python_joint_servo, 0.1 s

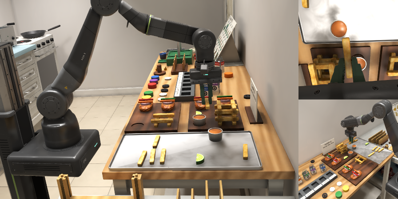R joints -10 42 66 0 71 95, 642 40 131, 1 0 -100, -99 -10 -1, 14. Torso joints 441. Base. Camera 698 -1141 580, -21 92 -34, 98 19 -9
arm.servo_j([-0.183, 0.731, 1.158, -0.007, 1.244, 1.651])
arm.gripper.move(0.014)
torso.move(0.441)
base.move(0.000, 0.000, 0.000)

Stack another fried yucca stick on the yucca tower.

arm.servo_j([-0.239, 0.640, 1.323, 0.000, 1.183, 1.722])
arm.gripper.move(0.012)
